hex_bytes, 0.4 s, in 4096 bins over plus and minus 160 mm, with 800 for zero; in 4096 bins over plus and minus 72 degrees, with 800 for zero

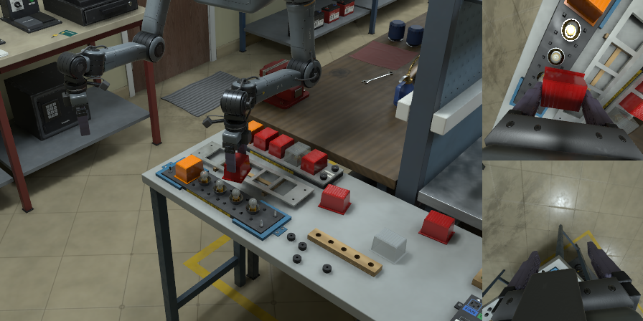R -521 946 1611, 0 100 0, -33 0 95, 94. L -25 1017 1493, 1 100 0, 39 -1 92, 74. Base. Camera 1154, -1 56 83, 100 1 0

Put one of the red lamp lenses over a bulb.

800800800800800800000C667D87FE8058059B33CC800800800
